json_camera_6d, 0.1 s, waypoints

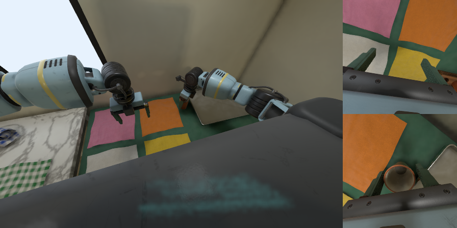R 78 -82 738, -16 50 85, 50 -70 50, 75. L -161 16 503, 0 58 81, 96 -24 17, 110. Base. Camera 608, 0 -58 -81
{"right": {"position": [0.078, -0.082, 0.738], "rotation": [-0.851, -0.508, 0.133, 0.499, -0.704, 0.504], "gripper": 0.075}, "left": {"position": [-0.161, 0.016, 0.503], "rotation": [-0.292, -0.778, 0.557, 0.956, -0.238, 0.170], "gripper": 0.110}, "base": [0.000, 0.000, 0.000]}

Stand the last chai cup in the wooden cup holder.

{"right": {"position": [0.078, -0.083, 0.737], "rotation": [-0.851, -0.509, 0.133, 0.500, -0.704, 0.504], "gripper": 0.072}, "left": {"position": [-0.161, 0.016, 0.503], "rotation": [-0.292, -0.778, 0.557, 0.956, -0.238, 0.170], "gripper": 0.110}, "base": [0.000, 0.000, 0.000]}
